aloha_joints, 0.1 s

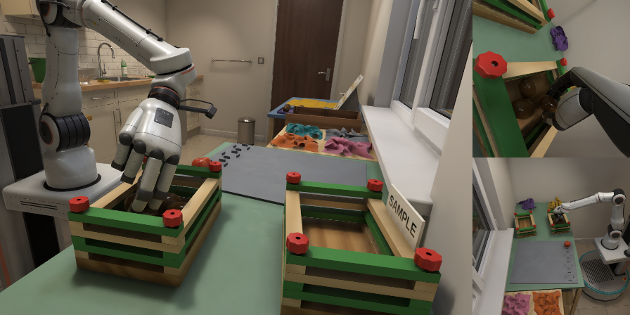R joints 19 6 109 -68 68 39, 491 -314 79, -36 -20 -91, 49 -87 0, 38, tips 22 41 176, 34 99 178, 9 101 177, -15 61 79, -31 60 73. Torso joints 348. Base. Camera 765 -777 347, -18 93 -32, 98 20 4
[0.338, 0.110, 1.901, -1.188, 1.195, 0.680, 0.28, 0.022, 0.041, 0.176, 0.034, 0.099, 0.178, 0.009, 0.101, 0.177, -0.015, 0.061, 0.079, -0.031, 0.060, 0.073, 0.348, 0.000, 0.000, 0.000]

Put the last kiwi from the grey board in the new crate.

[0.338, 0.117, 1.906, -1.191, 1.185, 0.694, 0.17, 0.023, 0.050, 0.174, 0.033, 0.092, 0.177, 0.009, 0.101, 0.177, -0.015, 0.062, 0.079, -0.031, 0.059, 0.073, 0.348, 0.000, 0.000, 0.000]
